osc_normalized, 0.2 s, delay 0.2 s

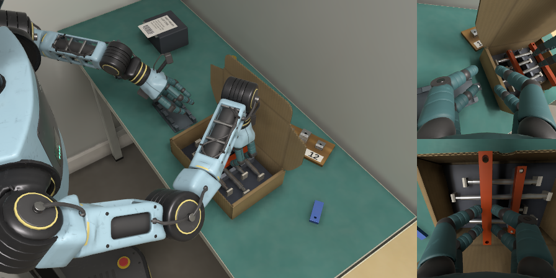R 511 14 886, 0 -1 -100, -30 95 -1, 10, tips 19 -13 130, 19 13 130, -19 14 130, -19 -13 130. L 435 214 912, 68 -29 -67, -10 -95 31, 26, tips 18 21 131, 19 -21 131, -19 -21 131, -19 21 131. Base. Camera 232 -585 1777, 20 59 -78, 94 -33 -1

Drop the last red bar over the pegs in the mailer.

[0.005, 0.004, -0.014, 0.000, 0.000, 0.000, 1.00, 0.000, 0.000, 0.000, 0.000, 0.000, 0.000, 0.000, 0.000, 0.000, 0.000, 0.000, 0.000, 0.000, 0.000, 0.000, 0.000, 0.000, 0.000, 0.54, 0.000, 0.000, 0.000, 0.000, 0.000, 0.000, 0.000, 0.000, 0.000, 0.000, 0.000, 0.000, 0.000, 0.000, 0.000]
